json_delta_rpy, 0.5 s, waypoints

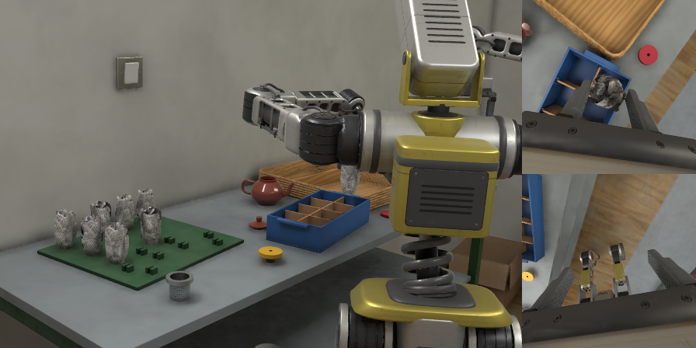R 384 -125 339, 0 0 -100, 0 -100 0, 110. L 579 128 174, 41 -9 -91, -22 -98 0, 53. Base. Camera -1279 243 619, 96 7 -25, 8 -100 4

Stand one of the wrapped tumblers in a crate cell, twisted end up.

{"right": {"position": {"x": -0.3, "y": 0.2, "z": 0.1}}, "left": {"position": {"x": 2.8, "y": -7.4, "z": -3.6}, "rotation": {"roll": -0.1, "pitch": -0.3, "yaw": -0.8}, "grip": 0.43}}
